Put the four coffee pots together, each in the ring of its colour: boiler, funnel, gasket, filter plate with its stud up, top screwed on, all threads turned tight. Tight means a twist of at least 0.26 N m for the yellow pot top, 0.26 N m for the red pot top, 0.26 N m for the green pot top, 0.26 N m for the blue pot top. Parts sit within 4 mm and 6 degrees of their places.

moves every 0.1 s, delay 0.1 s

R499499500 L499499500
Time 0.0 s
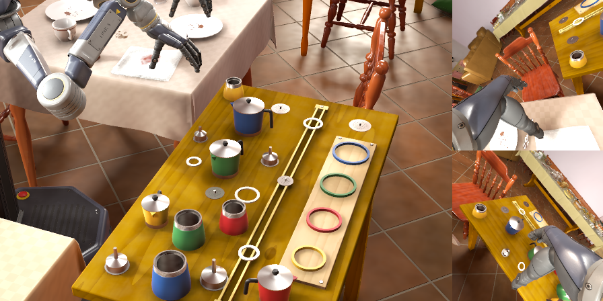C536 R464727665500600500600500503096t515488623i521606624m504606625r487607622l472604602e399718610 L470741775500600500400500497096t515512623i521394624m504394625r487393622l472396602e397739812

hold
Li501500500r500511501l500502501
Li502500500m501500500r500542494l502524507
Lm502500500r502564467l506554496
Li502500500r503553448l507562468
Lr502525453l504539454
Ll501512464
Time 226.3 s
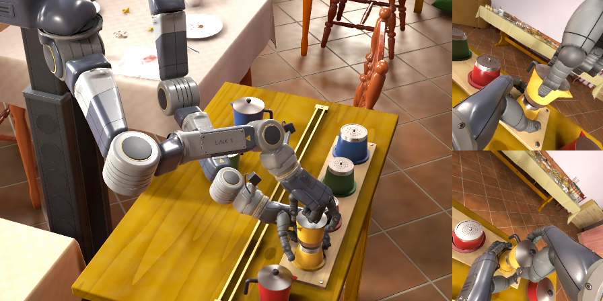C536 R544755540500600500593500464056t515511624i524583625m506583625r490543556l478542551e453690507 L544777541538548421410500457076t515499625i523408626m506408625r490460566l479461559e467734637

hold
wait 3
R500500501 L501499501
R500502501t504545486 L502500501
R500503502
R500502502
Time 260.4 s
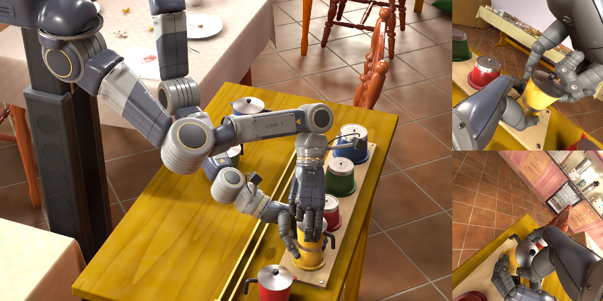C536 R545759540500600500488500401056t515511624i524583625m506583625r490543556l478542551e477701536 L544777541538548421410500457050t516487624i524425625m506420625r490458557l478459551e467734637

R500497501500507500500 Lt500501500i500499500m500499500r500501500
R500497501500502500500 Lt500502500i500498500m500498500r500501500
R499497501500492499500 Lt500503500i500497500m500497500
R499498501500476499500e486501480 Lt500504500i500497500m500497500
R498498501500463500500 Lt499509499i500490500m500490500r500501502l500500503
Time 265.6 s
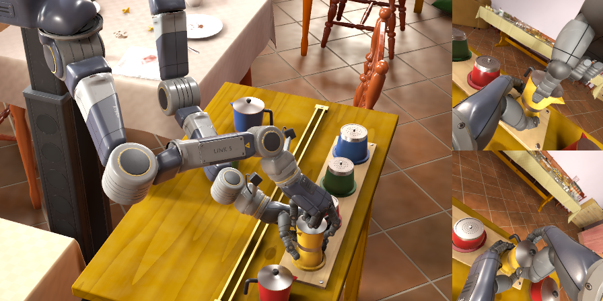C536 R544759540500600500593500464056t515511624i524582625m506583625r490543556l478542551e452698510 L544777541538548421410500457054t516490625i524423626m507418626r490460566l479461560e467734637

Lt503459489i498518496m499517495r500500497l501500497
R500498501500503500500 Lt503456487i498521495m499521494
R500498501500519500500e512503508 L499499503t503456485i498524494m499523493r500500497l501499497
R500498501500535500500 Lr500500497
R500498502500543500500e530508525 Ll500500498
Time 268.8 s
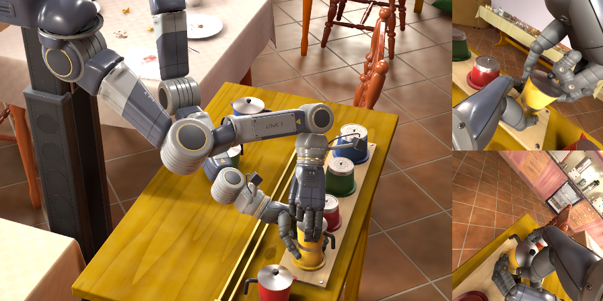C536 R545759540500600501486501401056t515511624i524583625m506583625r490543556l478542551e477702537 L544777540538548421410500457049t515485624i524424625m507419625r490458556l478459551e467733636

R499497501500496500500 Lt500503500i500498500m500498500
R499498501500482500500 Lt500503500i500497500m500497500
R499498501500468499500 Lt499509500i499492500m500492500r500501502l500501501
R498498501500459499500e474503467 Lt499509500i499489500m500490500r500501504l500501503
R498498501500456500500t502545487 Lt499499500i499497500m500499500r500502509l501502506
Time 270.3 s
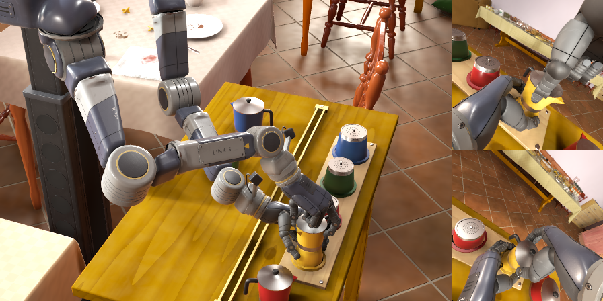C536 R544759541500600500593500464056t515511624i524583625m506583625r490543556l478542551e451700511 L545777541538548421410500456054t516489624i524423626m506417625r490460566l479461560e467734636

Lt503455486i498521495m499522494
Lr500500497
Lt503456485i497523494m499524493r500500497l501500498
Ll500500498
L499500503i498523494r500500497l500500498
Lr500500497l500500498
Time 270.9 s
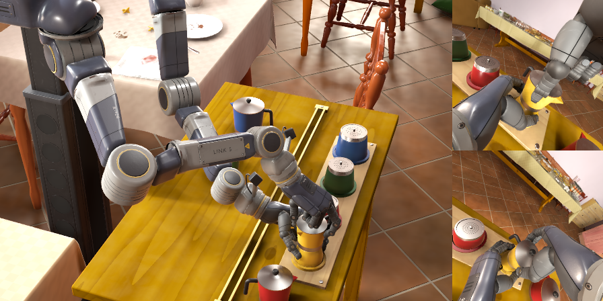C536 R544759541500600500593500464056t515511624i524583625m506583625r490543556l478542551e451699510 L544776540538548421410500457049t516485625i523424625m506418625r490460561l479461555e467733636

hold
Lr500499497l500499498
L499499502
R500498501500504500500
R500498501500520500500 L499500504r500499499l500499499
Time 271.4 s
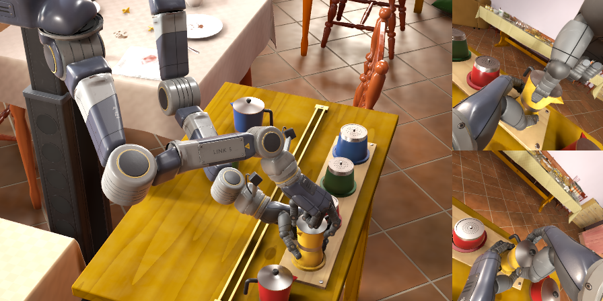C536 R544759540500600500593500463056t515511624i524583625m506583625r490543556l478542551e451699510 L544777540538548421410500457049t516485625i524424625m506418625r490459557l479460552e467733636

R500498502499536500500e524509520 L499500505
R500498502499543500500
R500498501499544500500e533505529 Lr499499499l500499499
R500498501499545500500
R500498501499545500500
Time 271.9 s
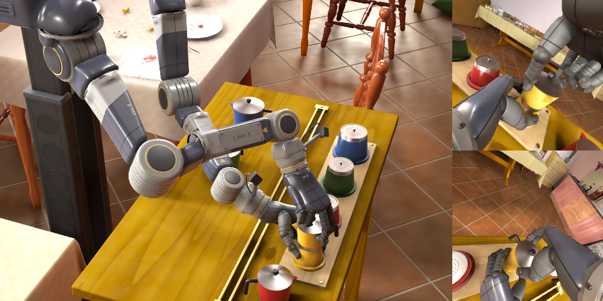C536 R545759540500600501549501413057t515511624i524582626m506583625r490543556l478542551e462703521 L544777541538548421410500457049t517485625i524424625m506419625r490458556l478458551e467734637

R499498501499545500500e532496535
R499498501499540500500
R499498501499524500500
hold
hold
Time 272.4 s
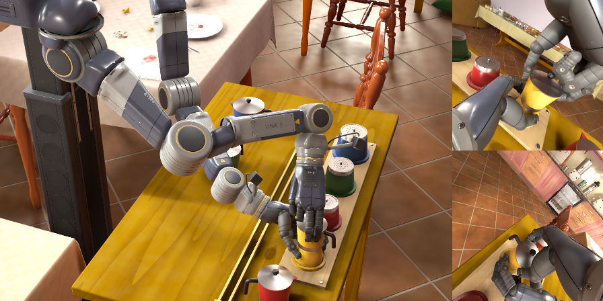C536 R545759540500600500488500401056t513511624i524582626m506583625r490543556l478542551e476702536 L544777541538548421410500457049t517485625i524424625m506419625r490458556l478458551e467734637

R499498501500500500500 L499499501500500500500
hold
hold
Rt506545487
hold
L499499501
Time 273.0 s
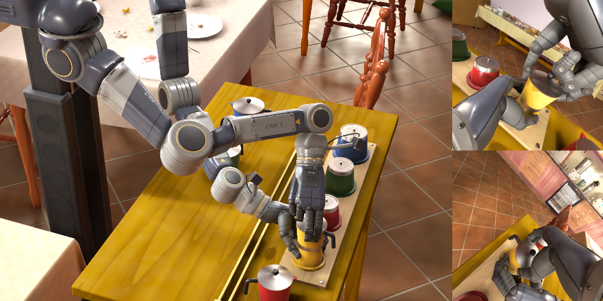C536 R545759540500600500488500401056t513511624i524582626m506583625r490543556l478542551e476702536 L544777540538548421410500457048t516485625i524424625m506419625r490458556l478458551e467734637

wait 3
R499498501500505500500t507545486 Lt501470492i498515497m500516496
R499497501500508500500 Lt500493499i500504499m500504499
R500497501500502500500 Lt500501500i500499500m500499500
R500497501500492500500 Lt500502500i500498500m500498500
R499498501500476500500 Lt500503500i500497500m500497500
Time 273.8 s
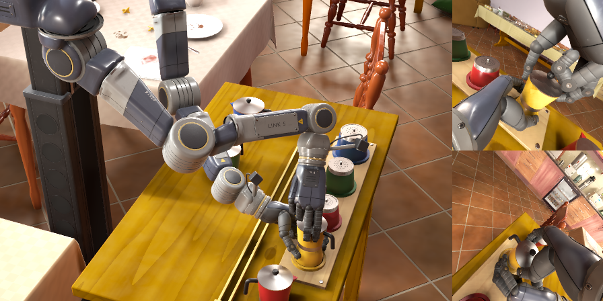C536 R545759540500600500483500401056t514511624i524582626m506583625r490543556l478542551e477702538 L544776541537548421410500457051t516486624i524423625m506417625r490458556l478458551e467734637

R498498501500463500500e477504470 Lt500506500i500495500m500495500r500500501l500500501
R497498501500457500500 Lt499511499i499489500m500489500r500500503l501502503
R498498501500456500500e470500467 Lt499495500i499504500m500504500r500502510l501503509
R499498501501457500500 Lt499495500i499505500m500505500
R499498501501457500500e469495471 Lt499495500i500504500m500505500
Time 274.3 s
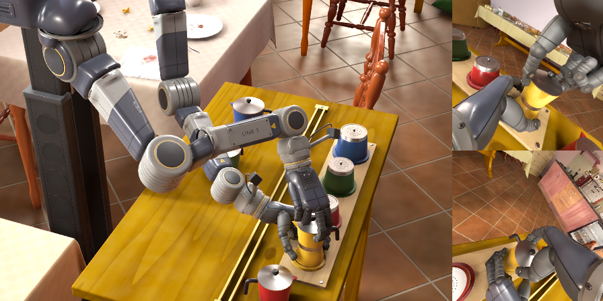C536 R545759540500600500547500411056t517511624i524583626m506583625r490543556l478542551e465704523 L544777540538548421410500457068t516494624i524414626m506409625r490459560l478460554e467734637

R498499502500456499500 Lt500496500i500505500m500505500r500500502
R498498501500459499500t502545487e474489477 Lt500501500i501500500m500505500
R499498501500475499500 Li500499500
R500497501500491499500 Lt500485498i499507499m500506499r500500499l500500499
Lt501466493i498516497m499512497r500500497l501500497
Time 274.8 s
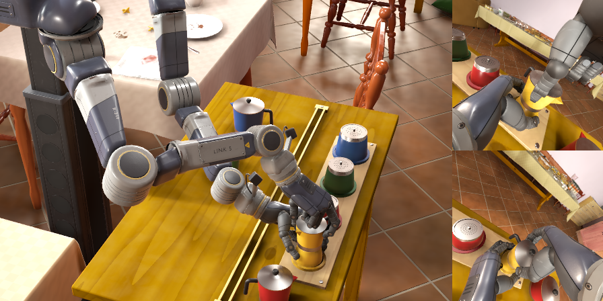C536 R544759540500600500593500463056t517511624i524583626m506583625r490543556l478542551e451700511 L544776540538548421410500457055t516489624i524420626m506418626r490460566l479461560e467734637

Lt503454486i498522495m499519494
R500498501500504500500 Lt503457486m499520494r500500497
R500498500500519500500 L499500504t503456485i498523495m500523494r500500497l501499497
R500498500500535500500e523508519 L499501506499499500500
R500498501500543500500 Lr500500497
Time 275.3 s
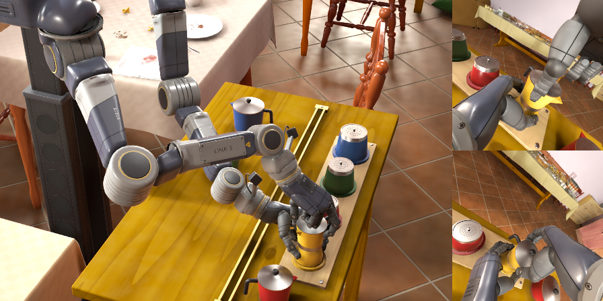C536 R544759541500600500589500454056t514511624i524582626m506583625r490543556l478542551e453701513 L544776540538548421410500457050t515484624i523422625m507418625r490460562l479461556e467734637

R500498501499542500500 Li498524494r500499497l500500498
R500498501499532500500t510545487e526501522
R499498502500493500500 L499499502500500500500t505457485m498524493r500499497l500500498
R498498501t517545487m499476494
hold
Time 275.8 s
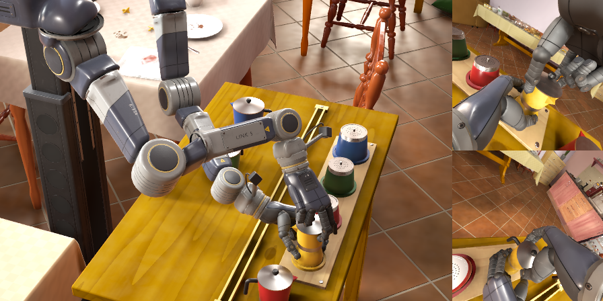C536 R545759541500600501559500419056t508511624i524582626m507583625r490543556l478542551e461704520 L544777540537547420409499458049t515484624i525423626m508418626r490459558l479460553e467734637

Lr500499499l500499499
R500499502500501500500
R500498502500502500500
R500498502499505500500 L499498502500498499500t505458485r499499499l500499499
R500498502499509500500
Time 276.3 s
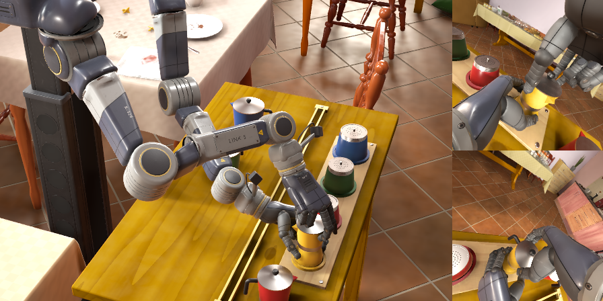C536 R545759541500600501563500423057t514511624i524582626m507583625r490543556l478542551e460704519 L544777540537547420409499458049t515484624i524423626m507418626r490458557l478459552e467734637

R500498502499511500500 L499499502500498500500
R500498501500511500500
Rt514546486m498477493
R499498501500504500500
Rt517546486i496477495
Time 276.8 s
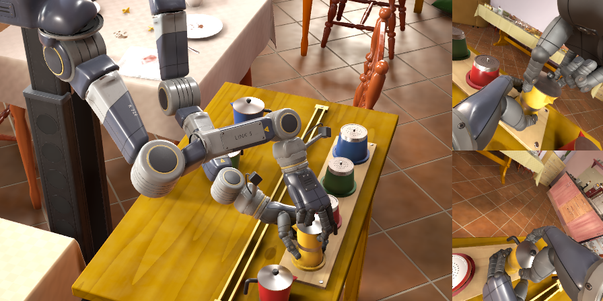C536 R545759541500600500553500415056t509511624i525581626m508583626r490543556l478542551e463705522 L544776540537547420409499457048t514483624i525423626m507417626r489457556l478458551e467734637

Lt507459486m498525492
Rt518547485
hold
hold
L499499502500500500500
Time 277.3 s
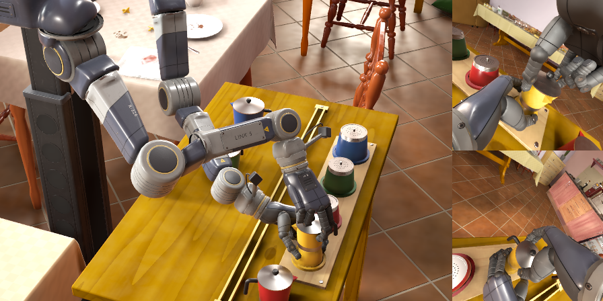C536 R545759541500600500552500415056t512511624i524581625m507583625r490543556l478542551e463705522 L544776540537547420409499458048t515483624i525423626m507417626r489457556l478458551e467734637

hold
hold
hold
R499498501500501500500 L498499503501496499500t504474494i498515497m499516496
R499497501500500500500t515547485 L498498504501494498500t501496500i500503500m500503500
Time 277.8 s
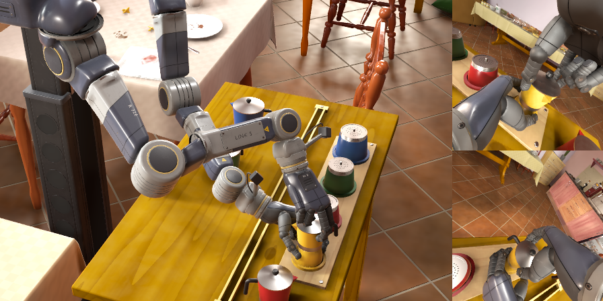C536 R545759541500600500552500415057t514510624i524582625m507582625r490543556l478542551e463705522 L544776540535547419409499460048t515482624i524423626m507417626r489457556l478458551e467734637

R499497501500500500500 Lt500501500i500499500m500499500
Lt499503500i500498500m500498500
R499498501t505547485m500480494 Lt499503500i500496500m500497500
R499499502t499546486m500482495 L499499502500498500500t500507500i499495500m500495500r500501501l500501501
R499501502t497546486 Lt500515500i499488499m499489499r501503503
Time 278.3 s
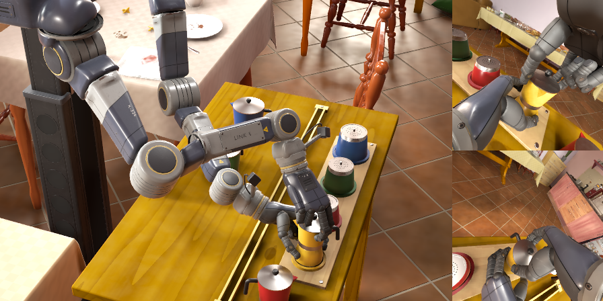C536 R544759540500600500553500415055t527511624i522582625m505580625r490543556l478542551e463705522 L544776540539548421410501456055t515486624i525419626m508414626r489457556l478458551e467734636

Rt495545486 Lt500511500i499489499m499493499r500502506l501502505
R499501502 Lt500506500i499495499m499498499l501501503
Rt495545486m502481495 Lt500499500m499504500r500500503l501501506
Rt495545486 Li500502500r500500502
Rt494545487 Lr500500502l501501504
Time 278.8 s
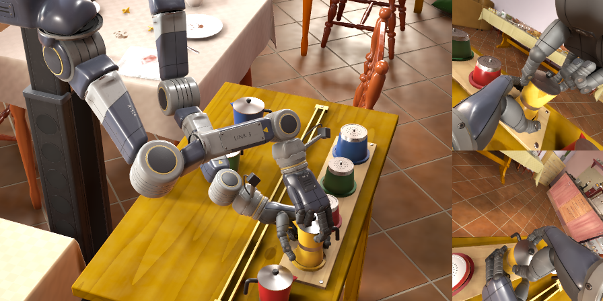C536 R544759540500600500552500415055t525511624i522583625m504581625r490543556l478542551e463705522 L544776540540548422411501454075t515498624i524409625m507407625r490460562l478460555e467733636

Lr500500502l500500502
Lr500500502
Rt498545486m502478494 L499499501r500500502
L499499501r500500502
R499497501
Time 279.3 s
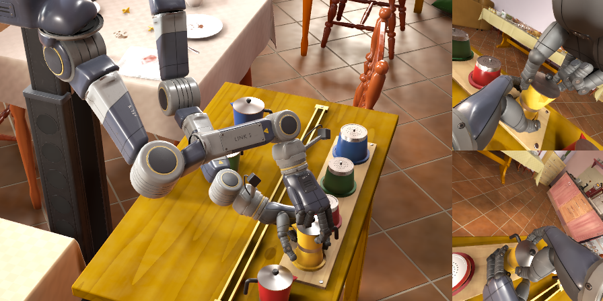C536 R544760541500600500553500415056t517511625i523583625m505582625r490543556l478542551e463705522 L544776540540548422411501454072t515497624i524410625m506410626r490460565l478461559e467733636

hold
hold
hold
Rt500524496i499488499m500488498
Rt501500500i500499500m500499500
Rt500499500i500502500m500501500
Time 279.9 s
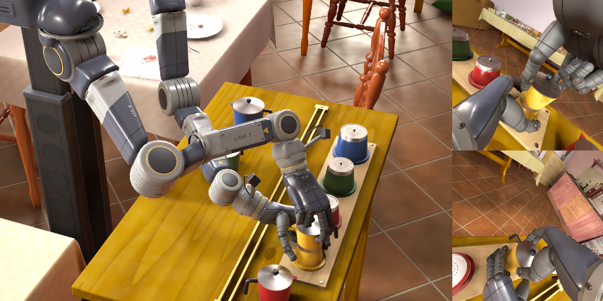C536 R544760541500600500553500415057t515511624i524583625m505583625r490543556l478542551e463705522 L544776540540548422411501454072t515497624i524410625m506410626r490460566l478461559e467733635

R499499501t500498500i500503500m500503500
Rt500498500i499504500m500504500
Rt500491499i500508500m500508500r500499502l500499501
Rt500488499i500511500m501511500r500496504l501498505
Rt500492500i500507500m501507500r500499505l500499503
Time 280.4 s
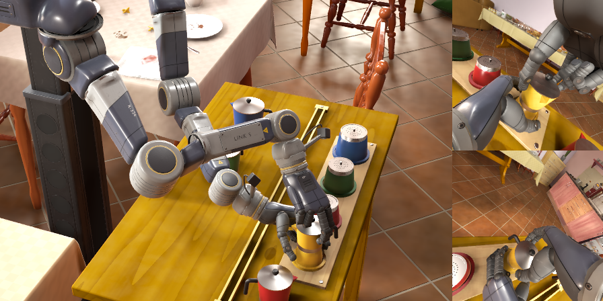C536 R544760541500600500553500415072t515503624i523590625m505590626r490543557l478541552e463705522 L544776540540548422411501454072t515497624i524410625m506410626r490460566l478461559e467733635

Rt500498501i500501500m501501500r500499503l501499505
Rt500502501r500500506l500499504
Rr500499505
Rt500502500r500499504l500499502
Rr500500502l501500501
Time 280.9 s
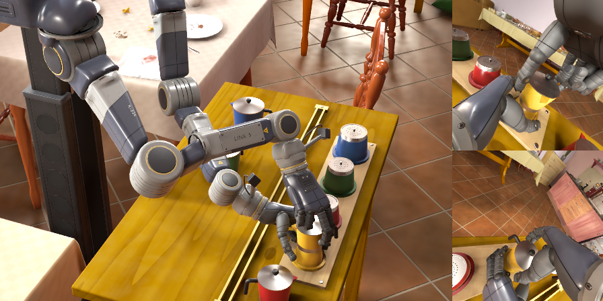C536 R544760540500600500553500415079t515499625i523593625m506593626r490540565l478539558e463705522 L544776540540548422411501454072t515497624i524410625m506410626r490460566l478461559e467733635

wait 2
R500491501 L495495509
R498481500t500495500i500505500m500505500 L491489518
R492475493500504500500t500494500m500506500 L485481530
R486475484500508500500 L482476540502501500500
R478485473499514500500e488496488 L483476547510503503500
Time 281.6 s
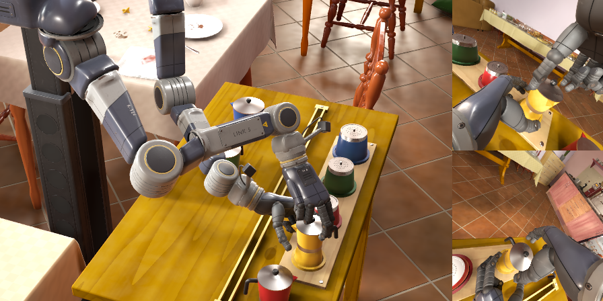C536 R543753539500600500551500414086t515496625i523598625m507597626r490540566l479539559e462704521 L540772547540548422411501454072t515497624i524410625m506410626r490460566l478461559e463737644

R472498464499519500500e482502488 L485477549518505506500
R469507460500521500500e478507490 L486481551523507507500
R469511460500522500500e478509492 L487485554525508508500
R473514466500522501500 L490489556525508508500
R479517475500522501500 L491492557525508508500
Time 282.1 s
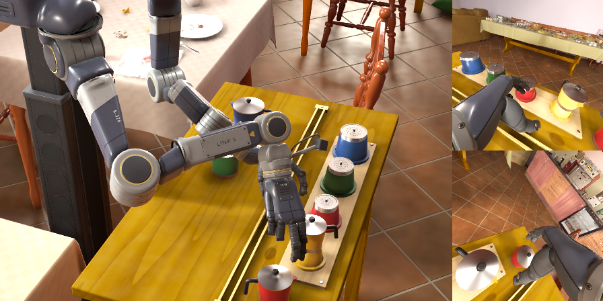C536 R529752520500600500519500402089t515494625i523599625m506599626r490540566l479539559e452705515 L532762575527574439407505464072t515497624i524410625m506410626r490460566l478461559e457741666

R488516486499518500500 L492493557525507508500
R495514496499513500500 L493494557526507508500
R499508501500507500500 L493495553526507508500
L494496546525507508500
L495497534521506507500
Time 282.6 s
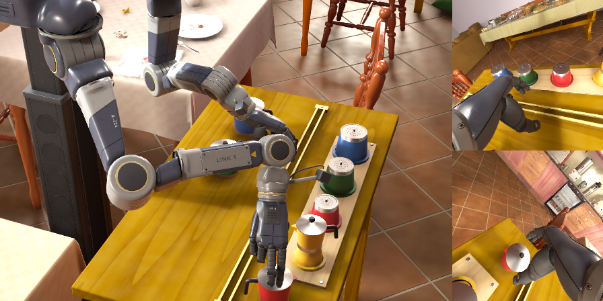C536 R523760513500600500490500400089t515494625i523599625m506599626r490540566l479539559e451710517 L527759606509597477402504480072t515497624i524410625m506410626r490460566l478461559e455741673

L496498522516504506500
L498499512509502503500
hold
hold
L500499501
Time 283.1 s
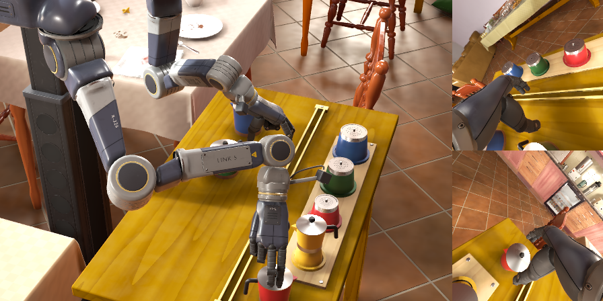C536 R523760513500600500490500400089t515494625i523599625m506599626r490540566l479539559e451710517 L525758618500600500401500487072t515497624i524410625m506410626r490460566l478461559e455741671

R499500501
hold
hold
hold
R499507499
R499515498
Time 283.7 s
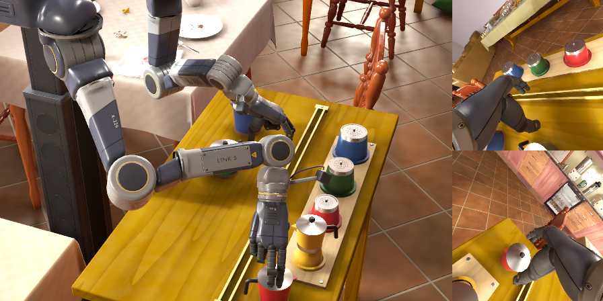C536 R523761513500600500490500400089t515494625i523599625m506599626r490540566l479539559e451710517 L525758618500600500401500487072t515497624i524410625m506410626r490460566l478461559e455741671

R500519499e500503503
R500519500
R499516500
R499511501
R499505501
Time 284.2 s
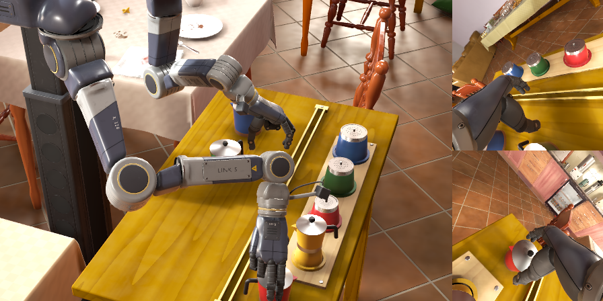C536 R523770512500600500490500400089t515494625i523599625m506599626r490540566l479539559e450712519 L525758618500600500401500487072t515497624i524410625m506410626r490460566l478461559e455741671

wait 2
Rt500503500i500496500m500497500
Rt500504500i500495500m500496500
Rt500504500
Rt500503500i500496500m500496500
Rt500504500i500496500m500496500
